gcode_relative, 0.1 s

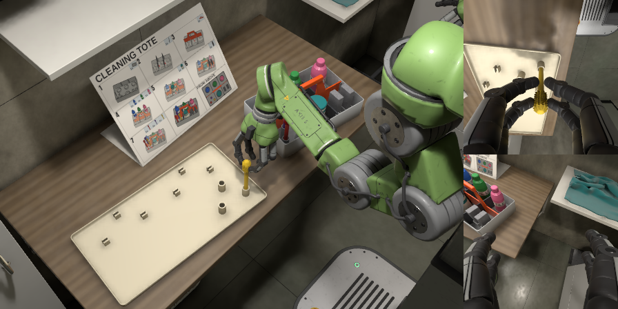R 326 -489 260, 73 15 -67, 36 -92 18, 126, tips 18 -74 147, 18 74 147, -18 74 147, -18 -74 147. L 420 181 139, 1 26 -97, -100 3 0, 6, tips 18 12 145, 18 -10 144, -18 -16 146, -18 17 146. Base. Camera -79 778 1204, 41 -43 -80, -73 -68 -1

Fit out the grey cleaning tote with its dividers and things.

T2 G91 G1 X0.1 Y0.0 Z3.3 A0.0 B0.0 C0.0 S6.3
